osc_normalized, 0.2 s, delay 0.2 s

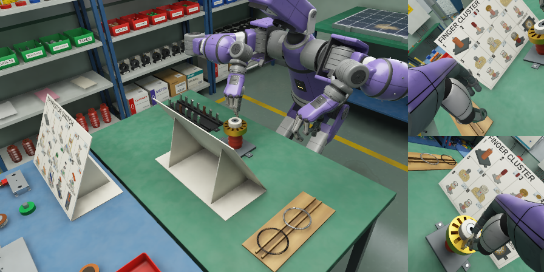R 436 -9 161, 0 1 -100, 90 44 1, 2, tips 15 34 124, 16 58 125, 7 44 63, -10 42 56. L 439 305 204, 1 0 -100, -90 43 -1, 33, tips 15 -22 124, 24 -71 125, 6 -71 125, -10 -40 66. Base. Camera 1175 740 794, -49 -65 -58, -76 64 -7

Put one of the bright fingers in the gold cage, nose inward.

[0.001, 0.001, -0.006, 0.000, 0.000, 0.000, 0.88, 0.000, -0.008, 0.002, -0.001, 0.013, -0.004, 0.000, 0.000, 0.000, 0.000, 0.000, 0.000, 0.000, 0.000, 0.000, 0.000, 0.000, 0.000, 0.30, 0.000, 0.000, 0.000, 0.000, 0.000, 0.000, 0.000, 0.000, 0.000, 0.000, 0.000, 0.000, 0.000, 0.000, 0.000]
